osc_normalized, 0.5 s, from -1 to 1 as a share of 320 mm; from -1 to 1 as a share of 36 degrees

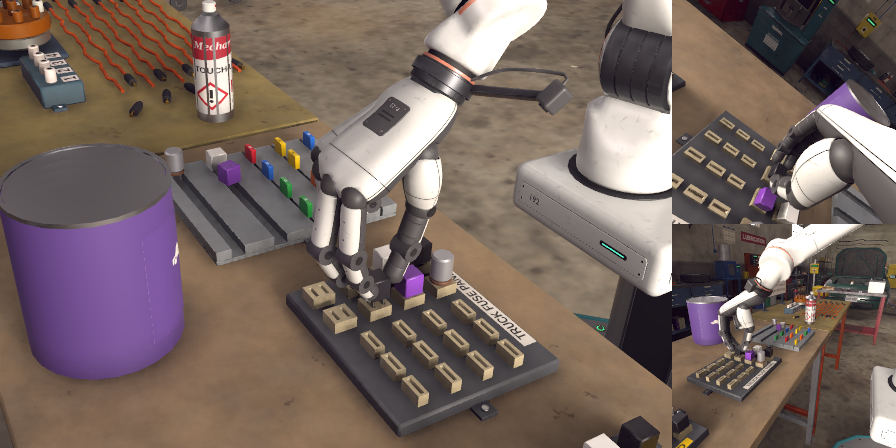R 608 155 50, -1 -1 -100, 100 3 -1, 17, tips 22 47 176, 33 85 178, 9 85 177, -15 61 79, -31 59 72. Base. Camera 1001 733 532, -43 -74 -52, -87 50 2

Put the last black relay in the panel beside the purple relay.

[0.002, -0.001, -0.015, 0.000, 0.000, 0.000, 0.78, -0.006, -0.071, 0.022, 0.007, 0.040, 0.012, 0.002, 0.033, 0.012, 0.000, 0.000, 0.000, 0.000, 0.000, 0.000, 0.000, 0.000, 0.000]
